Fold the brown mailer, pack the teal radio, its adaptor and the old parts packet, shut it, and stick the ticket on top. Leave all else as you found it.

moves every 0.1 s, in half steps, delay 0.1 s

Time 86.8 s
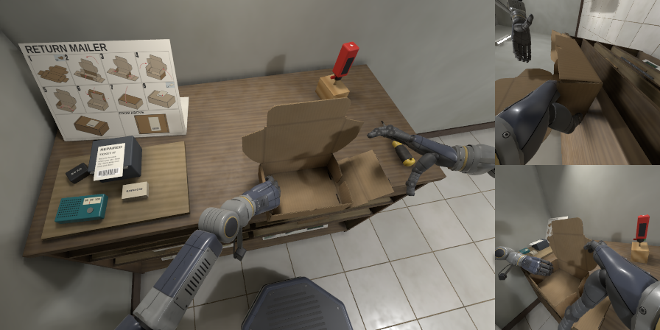C560 R594618321423559476453472584096t515464606i521629607m504630608r487631604l469625583e684597246 L521657319499576565401510487004t511461621i520443624m505442624r488441622l472439609e453606222

hold
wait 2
Rt501504504i500495505m500497503r500499501
Rt501511510i500488511m500492508r500494506l501498503
Rt499518514i501484513m500482514r500490509l501493508
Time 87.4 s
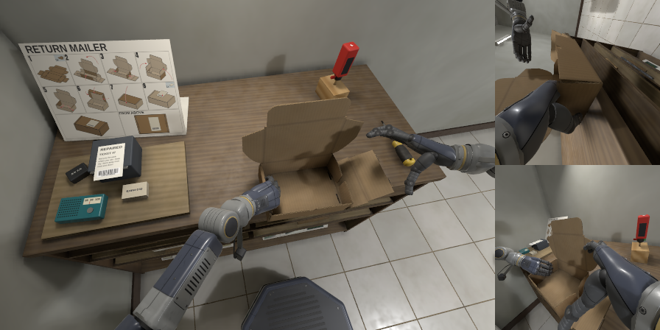C560 R594618321423559476453472584096t515466609i521627610m504628610r487630605l469625583e684597246 L521657319499576565401510487004t511461621i520443624m505442624r488441622l472439609e453606222

Rt499518511i501485510m500481513r500481514l502486514
Rt501513507i500487507r500486510l502484514
Rt501507503m500493504
Rm500497501r500494503l501494504
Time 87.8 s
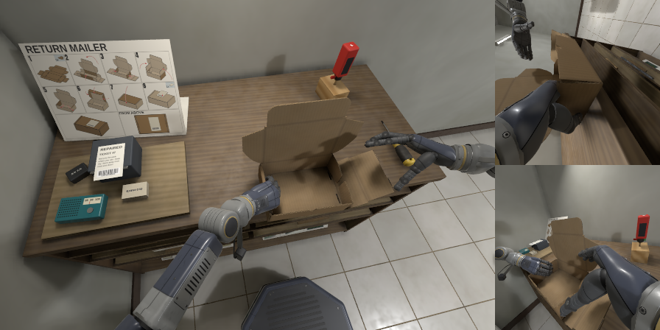C560 R594618321423559476453472584096t515486623i521608623m504609624r487612619l471609599e684597246 L521657319499576565401510487004t511461621i520443624m505442624r488441622l472439609e453606222

Rl500497502
R508502504512492499500t500507501i500488501m500492500r500489501l500493504 L503528500t504485495i500507498m500503499r500503499l500501500
R526500508537474500500t500512501i500484501m500488500r500487500l501490505e484526509 L503518500t500499500i500501500m500501500r500501500l500501500
R542502514556460501500t500515501i500486501m500488500r500488500l501492504e477532522 L502506503t500501500i500499500m500499500r500499500l500499500
